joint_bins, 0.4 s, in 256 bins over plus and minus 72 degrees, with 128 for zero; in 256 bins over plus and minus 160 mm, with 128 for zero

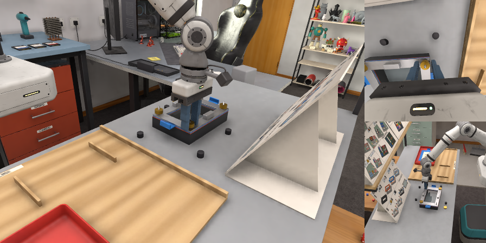R joints -26 49 85 0 46 33, 615 270 59, 0 0 -100, -12 -99 0, 32. Torso joints 569. Base. Camera 881 -238 369, -44 77 -47, 85 52 6

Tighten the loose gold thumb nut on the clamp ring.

128 128 128 128 128 41 74 128 128 128 128
